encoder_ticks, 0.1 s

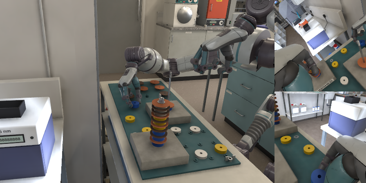R joints 63 62 -10 104 81 -72 20, 735 -405 39, -5 42 -91, 99 13 0, 21, tips 22 28 153, 23 84 155, 9 55 85. L joints 131 30 -65 113 75 -90 49, 675 -61 262, 0 0 -100, -85 53 0, 28, tips 25 -25 133, 25 -92 135, 8 -55 93. Torso joints 272. Camera 1363 349 506, -60 -70 -39, -77 64 3
2761,2752,1939,3234,2975,1234,2281,21,22,28,153,23,84,155,9,55,85,3534,2384,1304,3328,2903,1028,2600,28,25,-25,133,25,-92,135,8,-55,93,272

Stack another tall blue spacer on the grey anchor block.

2807,2760,1937,3249,2986,1197,2311,6,22,32,153,23,81,154,8,54,85,3534,2385,1305,3329,2903,1029,2600,28,25,-24,133,25,-92,135,8,-55,92,272
